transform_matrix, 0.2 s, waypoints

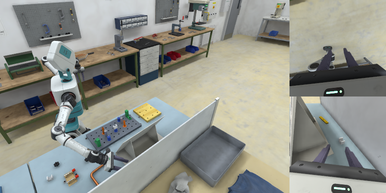R 323 -815 74, 77 -24 -59, -30 -96 -1, 65. L 201 470 183, 0 0 -100, 98 17 0, 50. Base. Camera 156 -1509 1147, 35 75 -56, 90 -43 -2
right matrix: 0.558 -0.296 0.775 0.323 -0.180 -0.955 -0.235 -0.815 0.810 -0.008 -0.587 0.074; gripper: 0.065
left matrix: -0.173 0.985 0.002 0.201 0.985 0.173 -0.002 0.470 -0.002 0.002 -1.000 0.183; gripper: 0.050
base: 0.000 0.000 0.000

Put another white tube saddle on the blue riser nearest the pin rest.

right matrix: 0.545 -0.431 0.720 0.372 -0.261 -0.902 -0.343 -0.848 0.797 -0.001 -0.604 0.060
left matrix: -0.172 0.985 0.003 0.201 0.985 0.172 0.004 0.470 0.003 0.003 -1.000 0.183
